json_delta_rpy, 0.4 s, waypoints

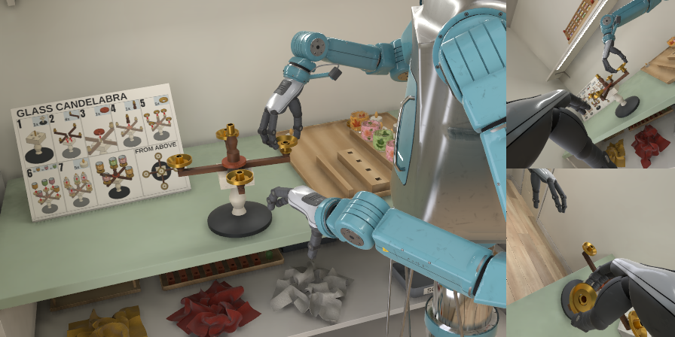R 392 -225 204, -2 1 -100, 69 73 -1, 53, tips 16 11 125, 24 80 125, 6 79 125. L 325 113 173, 39 -37 -84, -62 57 -54, 96, tips 15 12 123, 21 -106 124, 4 -106 125. Base. Camera 171 1050 763, 21 -87 -44, -98 -19 -8

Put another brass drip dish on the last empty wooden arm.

{"right": {"position": {"x": 0.2, "y": 0.0, "z": -9.5}, "rotation": {"roll": 0.0, "pitch": -0.1, "yaw": 0.0}, "grip": 0.40, "thumb": {"thumb_x": -0.4, "thumb_y": 6.7, "thumb_z": -0.4}, "index": {"index_x": -0.3, "index_y": -3.5, "index_z": -0.2}, "middle": {"middle_x": 0.0, "middle_y": -3.5, "middle_z": -0.7}}, "left": {"position": {"x": 0.2, "y": 0.0, "z": 0.2}}}
